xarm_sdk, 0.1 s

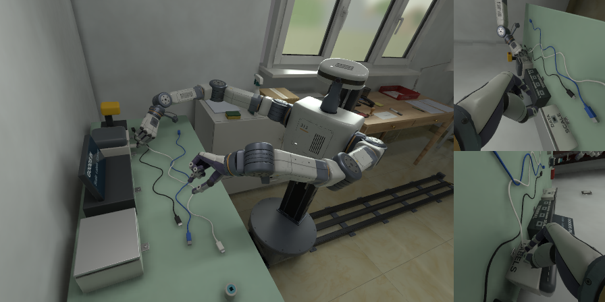R 688 -525 50, 64 -29 -71, 41 91 0, 0, tips 19 37 124, 17 53 126, 6 45 63, -10 42 56, -22 42 51. L 746 -88 172, 64 -30 -70, 42 91 0, 17, tips 15 -25 124, 15 -69 125, 6 -44 74, -10 -40 66, -22 -39 59. Base. Camera 1059 264 638, -64 -51 -58, -68 73 11
right.set_servo_cartesian([687.7, -524.6, 50.1, -179.7, 44.8, 155.9])
right.set_gripper_position(0)
right.move_thumb(18.6, 36.7, 124.5)
right.move_index(17.2, 52.5, 125.8)
right.move_middle(6.1, 45.0, 62.5)
right.move_ring(-10.4, 41.8, 56.1)
right.move_little(-22.0, 41.8, 50.7)
left.set_servo_cartesian([746.0, -88.5, 172.0, -179.6, 45.3, 155.3])
left.set_gripper_position(149)
left.move_thumb(15.0, -24.6, 124.1)
left.move_index(15.4, -69.1, 125.4)
left.move_middle(6.2, -43.7, 74.3)
left.move_ring(-9.9, -40.1, 65.8)
left.move_little(-21.7, -38.9, 59.3)
base.move(0.0, 0.0, 0.0)

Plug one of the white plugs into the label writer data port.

right.set_servo_cartesian([691.9, -528.7, 48.2, -179.7, 45.3, 155.5])
right.set_gripper_position(4)
right.move_thumb(16.3, 50.6, 119.5)
right.move_index(19.2, 38.9, 120.0)
right.move_middle(6.2, 45.0, 62.5)
right.move_ring(-10.6, 42.0, 55.9)
right.move_little(-21.6, 41.8, 50.6)
left.set_servo_cartesian([749.1, -90.0, 169.3, -179.6, 45.1, 155.3])
left.set_gripper_position(147)
left.move_thumb(14.8, -24.7, 124.1)
left.move_index(15.0, -68.8, 125.5)
left.move_middle(5.8, -43.8, 73.6)
left.move_ring(-10.1, -40.6, 66.0)
left.move_little(-21.1, -38.8, 59.8)
base.move(0.1, 0.0, 0.0)
